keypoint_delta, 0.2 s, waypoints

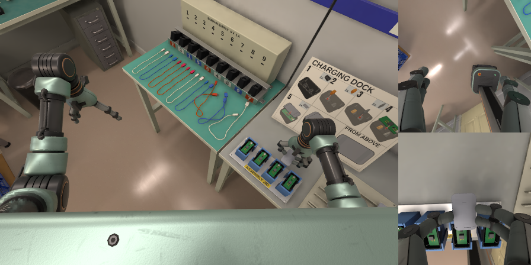R 374 768 295, 2 100 -1, 72 -2 -69, 34, tips 0 -26 130, 12 25 130, -12 25 131. L -367 595 382, 0 100 0, 100 0 1, 126, tips 0 75 145, 12 -74 147, -12 -74 147. Base. Camera 1645, 0 88 47, 100 0 0

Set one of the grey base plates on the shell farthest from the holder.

R446498520510499490488500510t500503499i500498499m500498499 L500500500499501501499501501 B500500500
